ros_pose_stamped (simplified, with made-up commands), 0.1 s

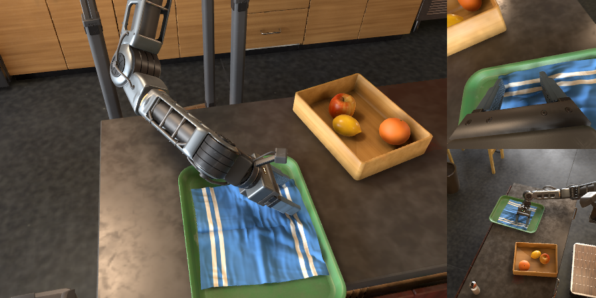R 876 83 23, 10 71 -69, 99 -15 -1, 73. Camera 1357 -230 750, -65 22 -72, 31 95 0
pose: {position: {x: 0.8762, y: 0.0833, z: 0.0231}, orientation: {x: -0.698, y: -0.599, z: -0.296, w: 0.258}}
gripper: {position: 0.0733}

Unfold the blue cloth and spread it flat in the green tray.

pose: {position: {x: 0.8745, y: 0.0811, z: 0.0244}, orientation: {x: -0.697, y: -0.602, z: -0.289, w: 0.260}}
